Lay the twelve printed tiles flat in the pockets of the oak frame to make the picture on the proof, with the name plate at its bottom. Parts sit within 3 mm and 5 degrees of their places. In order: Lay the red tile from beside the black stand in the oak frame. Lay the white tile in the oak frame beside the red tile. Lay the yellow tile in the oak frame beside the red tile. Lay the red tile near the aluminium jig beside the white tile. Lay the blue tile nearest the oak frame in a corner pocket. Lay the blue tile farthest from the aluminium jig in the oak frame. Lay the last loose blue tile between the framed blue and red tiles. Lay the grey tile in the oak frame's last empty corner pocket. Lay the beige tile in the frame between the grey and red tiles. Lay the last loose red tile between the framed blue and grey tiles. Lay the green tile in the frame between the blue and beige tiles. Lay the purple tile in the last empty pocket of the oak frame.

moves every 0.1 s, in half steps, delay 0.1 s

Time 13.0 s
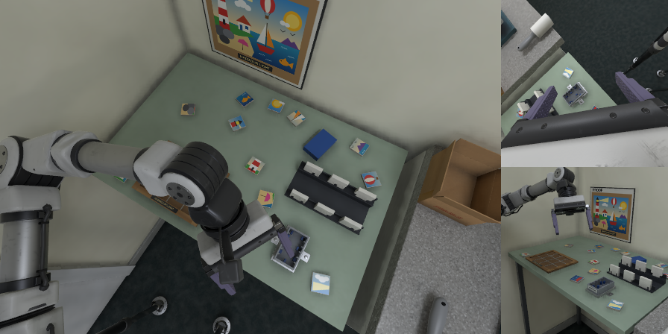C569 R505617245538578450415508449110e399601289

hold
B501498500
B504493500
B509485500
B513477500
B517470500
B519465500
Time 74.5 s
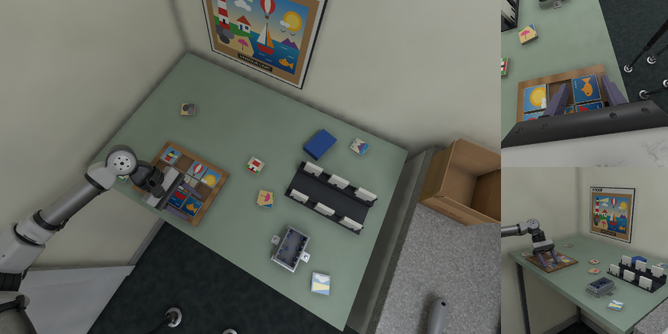C569 R456674285561572466452500413059e363634235

hold
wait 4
R500486500500500500508
R505470497
R521458488502498501500
R544454475501496503500
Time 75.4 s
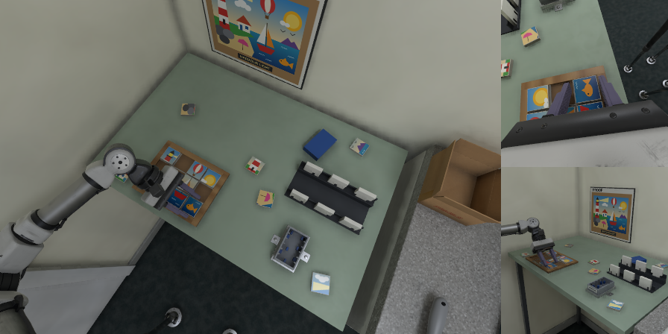C569 R457671284561572467452500412051e363632236

R578456456501492504500
R606462441501490504500e516466533
R620470432503488505500e527460545
R623476429503488505500
R623482429503488505500
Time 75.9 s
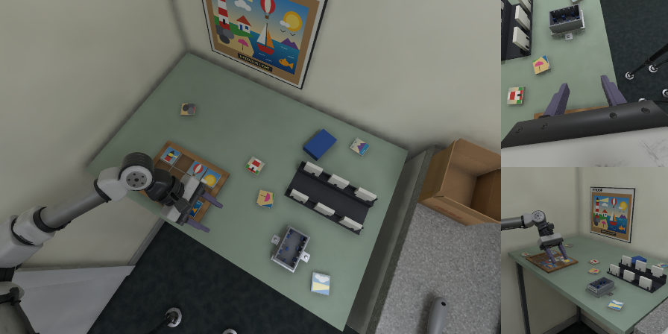C569 R480661272560575473459500409059e368623245

R625486430503486505500
R625492430503486505500
R627496430503486503500
R627502430503488503500
R627506430503488505500
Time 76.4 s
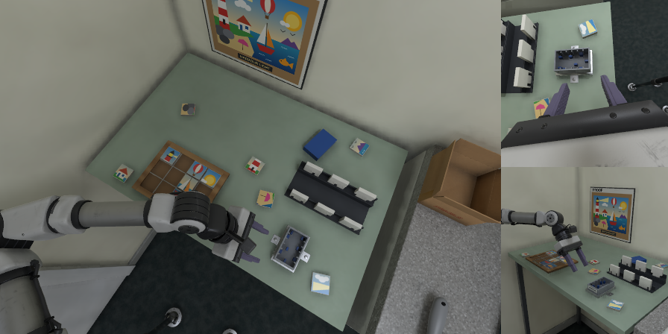C569 R512658254559579481469500405059e391608265

R624514432503488505500e650456563
R621524435503486505500e661476549
R606534442501488503500
R585544454501490503500
R553544473
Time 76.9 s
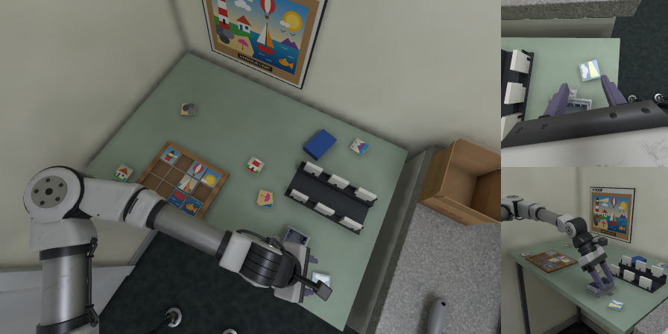C569 R542664237557581487479499402059e427603276

R527538488
R509522497500498500500
hold
hold
hold
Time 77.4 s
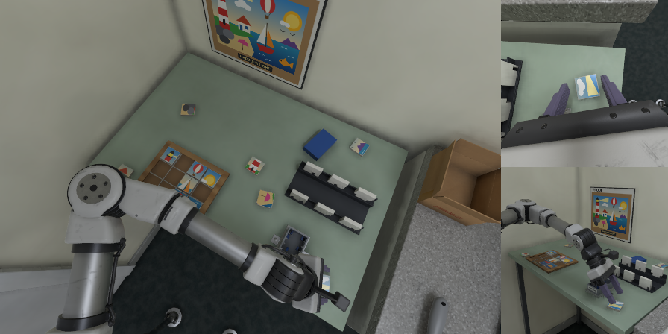C569 R547670235556582489481500402059e433606277

hold
R504512499
R507524498
R507528498
R503524499
R500516500
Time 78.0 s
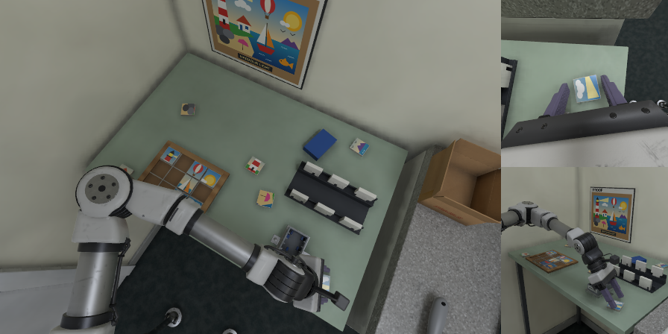C569 R548675234556582489481499402059e435609277

R500510500
hold
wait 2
R499500502500500500476
hold
hold
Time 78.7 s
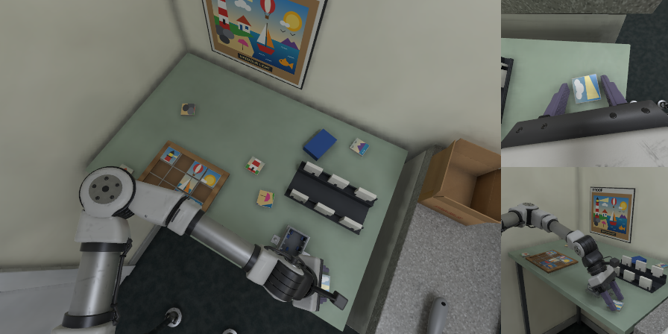C569 R548676234556582489481500402059e435610277

hold
hold
hold
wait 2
R498478499
R495452503500498500500
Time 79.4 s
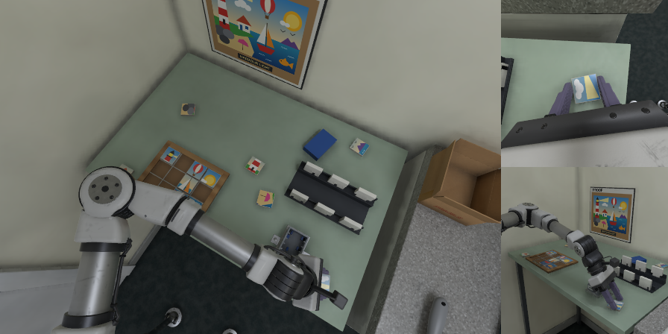C569 R548675234556582489481499402046e434609277

R484422516502486501500
R470410528500474500500
R452424543500462500500
R439448556500452500500
R433470562500446500500
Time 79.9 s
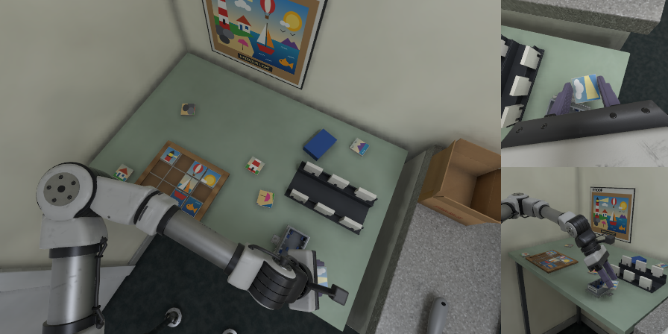C569 R539657243557582503506500400046e422598275

R430482563500444500500
R430490563502444501500
R430492563502444501500e449478481
R430494563500444500500e456478479
R429496563499444502500
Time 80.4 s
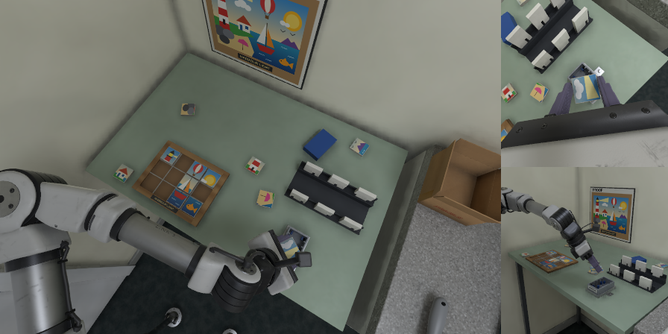C569 R521654259549582530553499415046e408593270

R429498563501444503500
R429498563502444501500
R429500563500444500500
R427500562500442500500
R427500562499442502500
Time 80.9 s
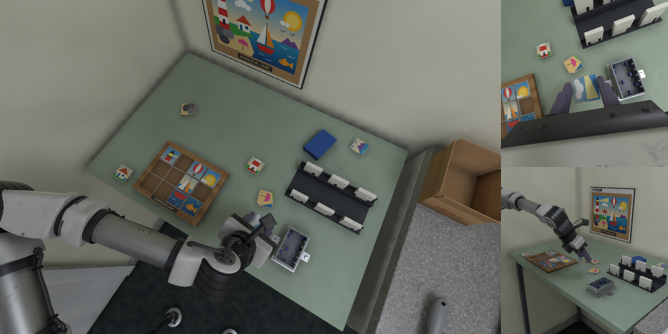C569 R502653275528582550587499451046e399590265

R427502562501444503500
R427502562502444501500
R427502560502444501500
R427502560500444500500
R427504560500444500500
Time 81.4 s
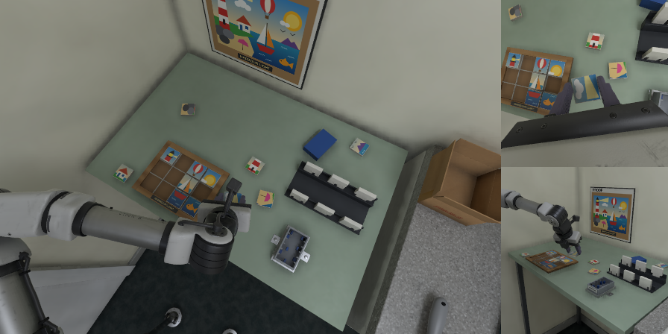C569 R483654290501582557600500499046e394589263

R428506558500444500500e494494494
R428508558499444502500e497496497
R428506558499444502500
R428508558502444501500
R429510556502446501500
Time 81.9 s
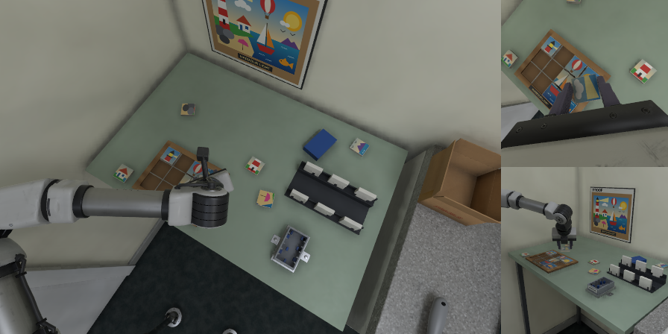C569 R464656305473582550588500547046e393590262

R429514554502446501500
R431520555500446500500
R434526554500448500500
R442536546500454500500
R454544537502464501500
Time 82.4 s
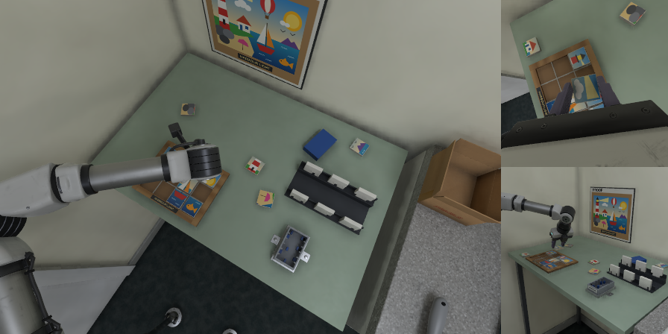C569 R447662319454582533558500582046e393595264

R473544523502478501500
R488538511500490500500
R497522503
hold
R500500500
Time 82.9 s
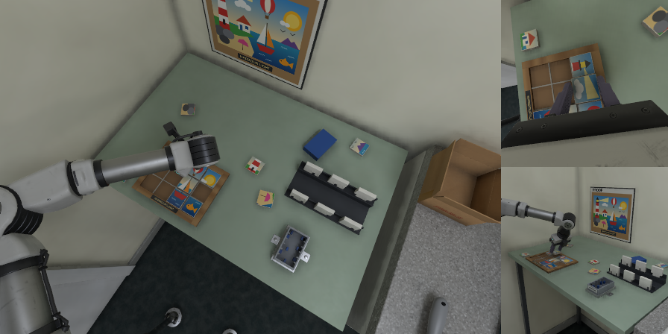C569 R443670322450582528549500587046e394600265

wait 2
R500508500
R498516499
R498520499
R500518500
R500516500
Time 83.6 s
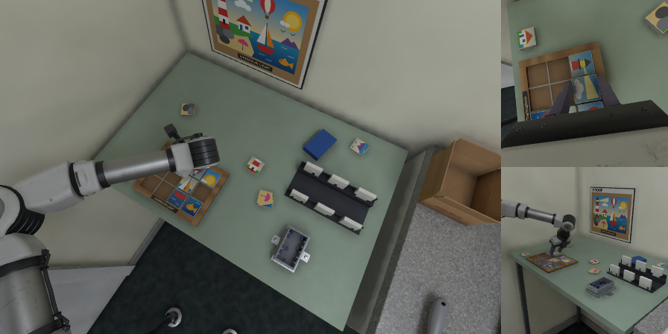C569 R443673322450582528549500587046e394602266

R500510500
R500504500
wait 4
R500500500500500500514
R500500500500500500505
hold
hold
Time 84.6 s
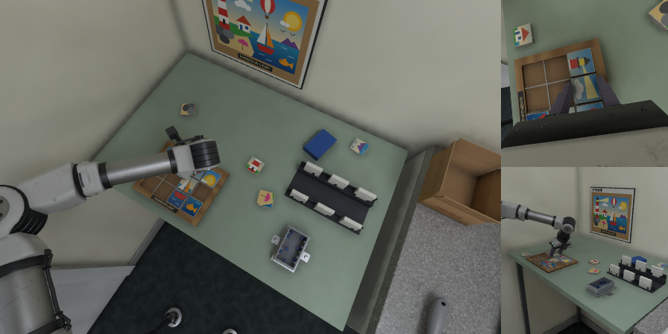C569 R443675322450582528549500587046e395602266

hold
hold
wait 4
R500486500500500500508
R501472503
R500464519501510503500
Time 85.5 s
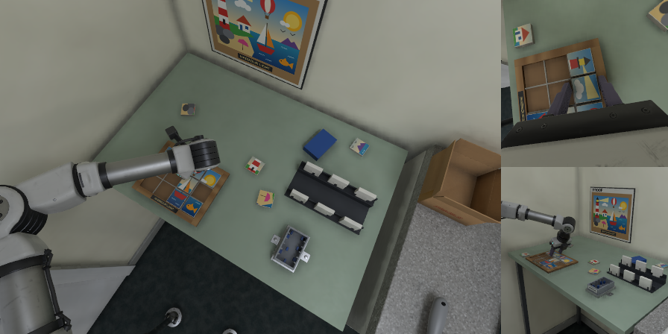C569 R443673322450582528549500587051e394601266

R499468540501522503500
R499474565503538503500
R499482584505550504500
R500488595506556506500
R501492597505558504500
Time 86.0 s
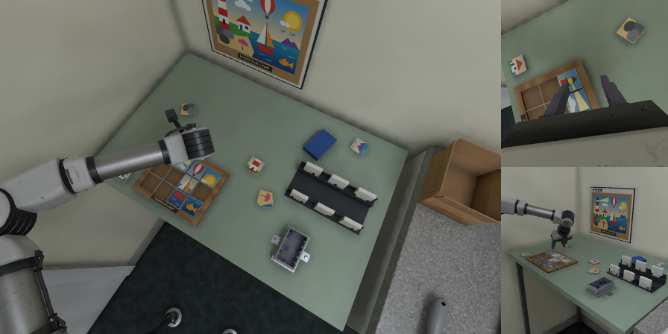C569 R443667334457580541568500573059e394597264

R501498597505558504500
R499502597508558503500
R500504595508558501500
R501506591508556501500
R502510583508550501500
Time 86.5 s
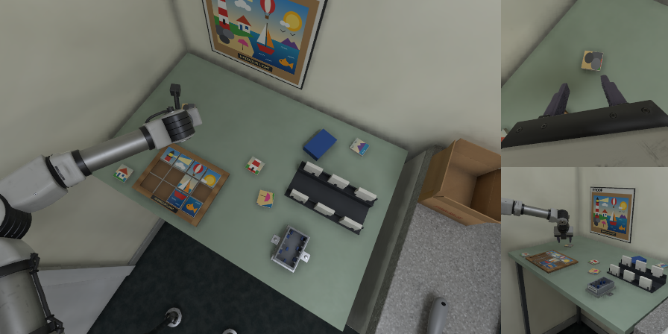C569 R443666361483576562596500527059e390601263

R502516570506542500500
R503518549504530499500
R503516530503520499500
R502510513503510499500
hold
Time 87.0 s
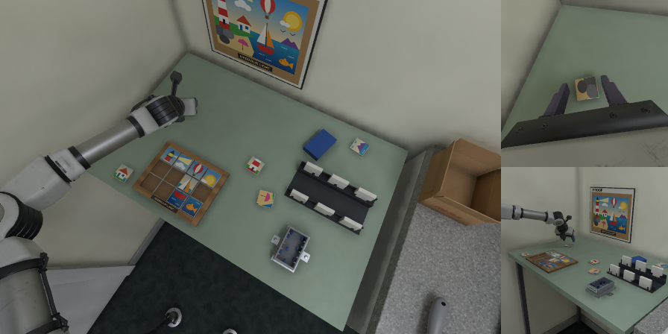C569 R443670374501574567600500499059e390607264

hold
hold
R500502500
hold
hold
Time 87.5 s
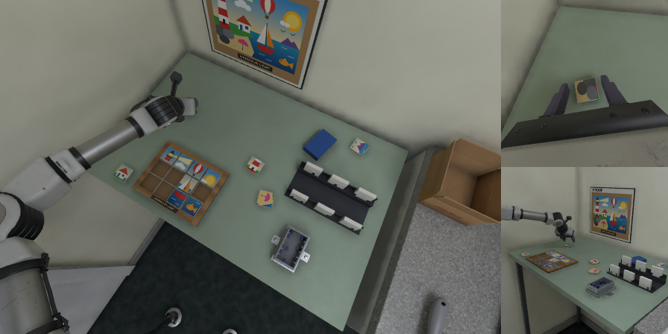C569 R443670374501574568600500498059e390607264

hold
R500512500
R497524501
R497530501e503512503
R498526499e503508503
R500518500
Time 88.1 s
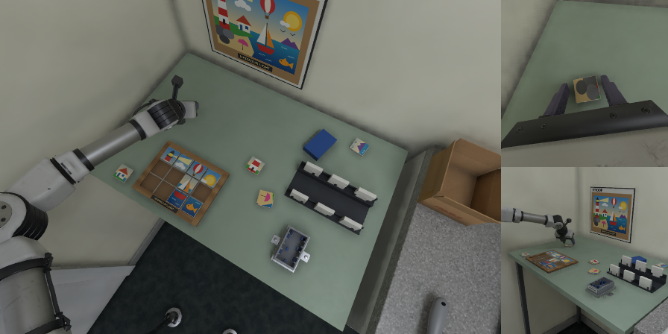C569 R442675374501574568600500498059e390609264

R500510500
hold
R500502500
R500500500500500500476
hold
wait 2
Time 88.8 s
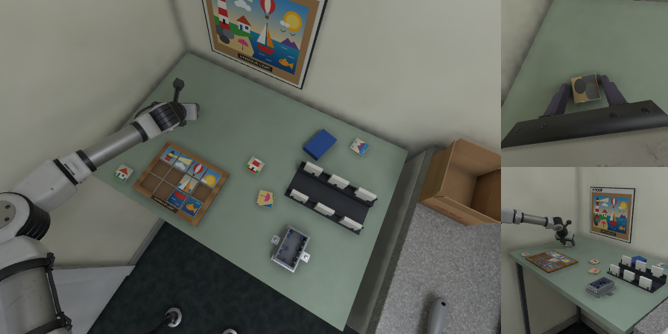C569 R442677374501574568600500498059e390610264

hold
hold
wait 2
R496486492500496500500
R492472480500490500500
R484460454500480500500
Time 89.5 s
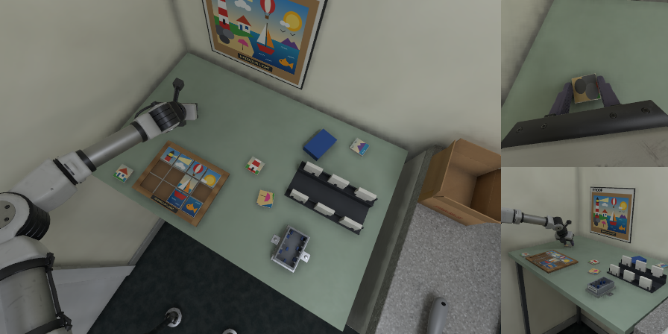C569 R442675373500574568600500500046e389608263

R477462431500470500500
R470468414500460500500
R466476406497456501500
R465482402497456501500e480466478
R465486402499456502500e485472482
